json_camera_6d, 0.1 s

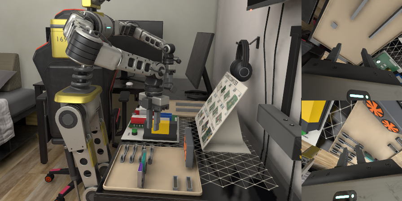R 8 95 1034, -2 97 26, 71 20 -68, 23. L 100 -100 1683, -2 97 25, 40 24 -88, 62. Base. Camera 1228, 2 -97 -25
{"right": {"position": [0.008, 0.095, 1.034], "rotation": [0.707, -0.164, 0.688, 0.707, 0.198, -0.679], "gripper": 0.023}, "left": {"position": [0.100, -0.100, 1.683], "rotation": [0.915, -0.079, 0.396, 0.403, 0.235, -0.885], "gripper": 0.062}, "base": [0.000, 0.000, 0.000]}

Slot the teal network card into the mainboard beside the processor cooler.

{"right": {"position": [-0.005, 0.120, 0.981], "rotation": [0.431, -0.213, 0.877, 0.902, 0.128, -0.412], "gripper": 0.023}, "left": {"position": [0.100, -0.100, 1.682], "rotation": [0.915, -0.079, 0.396, 0.403, 0.236, -0.884], "gripper": 0.062}, "base": [0.000, 0.000, 0.000]}
